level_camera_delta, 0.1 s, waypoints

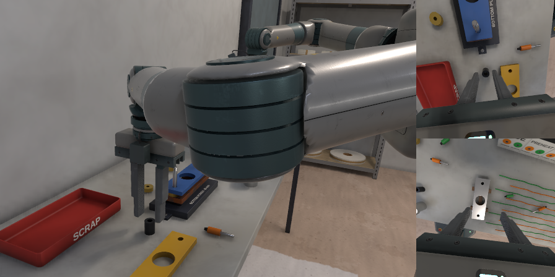R 169 250 1139, 1 100 0, 28 0 96, 84. L -100 347 591, 0 100 0, 93 0 -37, 38. Base. Camera 1194, 2 29 96, 100 -6 0

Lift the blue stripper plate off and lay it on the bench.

R500500500 L500420510499500500503 B500500500
